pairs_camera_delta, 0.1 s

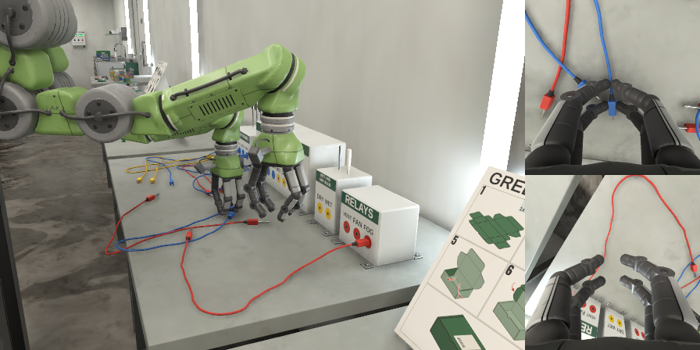R 26 64 851, 0 96 29, -89 -14 44, 22, tips 18 -19 147, 18 19 146, -18 19 147, -18 -19 146. L -95 87 1230, 0 96 29, -55 -24 80, 0, tips 18 5 148, 18 -10 148, -18 -12 146, -18 12 146. Base. Camera 454, 0 -96 -29

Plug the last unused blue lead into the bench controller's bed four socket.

R: position x=+0 y=+0 z=+0 grip=+1 thumb thumb_x=+0 thumb_y=-1 thumb_z=+0 index index_x=+0 index_y=+0 index_z=+0 middle middle_x=+0 middle_y=+1 middle_z=+0 ring ring_x=+0 ring_y=+0 ring_z=+0 | L: position x=+1 y=-16 z=-1 rotation rx=+0.0 ry=+0.0 rz=-0.1 thumb thumb_x=+0 thumb_y=-24 thumb_z=-14 index index_x=+0 index_y=+32 index_z=-20 middle middle_x=+0 middle_y=+29 middle_z=-16 ring ring_x=+0 ring_y=-29 ring_z=-16 | base forward=+0 left=+0 turn_left=+0.0
